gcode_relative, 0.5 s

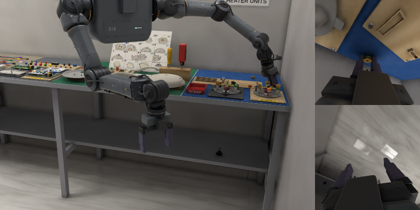R 587 -120 -2, 0 0 -100, 0 -100 0, 94. L 270 871 21, 12 44 -89, -97 26 0, 25. Base. Camera 1499 -656 531, -81 48 -34, 50 86 2

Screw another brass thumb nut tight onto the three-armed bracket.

T2 G91 G1 X-19.3 Y-55.6 Z24.1 A0.0 B0.0 C0.0 S15.5
